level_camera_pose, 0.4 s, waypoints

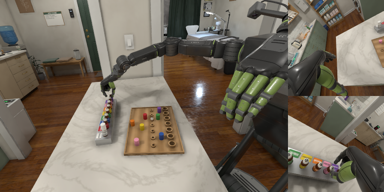R -237 409 793, -4 100 0, -99 -4 15, 12, tips 15 27 125, 15 66 126, 7 43 74, -10 40 66, -22 39 59. L 206 175 270, 0 100 0, 91 0 41, 96, tips 15 12 123, 21 -106 124, 4 -106 125, -13 -107 122, -28 -104 102. Base. Camera 511, -3 48 88, 100 6 0
R441602448496600500401496515012t500500500i500500500m500500500r500500500l500500500 L552544317500600500591500541096t500500500i500500500m500500500r500500500l500500500 B500500500

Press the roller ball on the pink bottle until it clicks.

R441605448497600500401497515012i500499500m500499499 L551544317
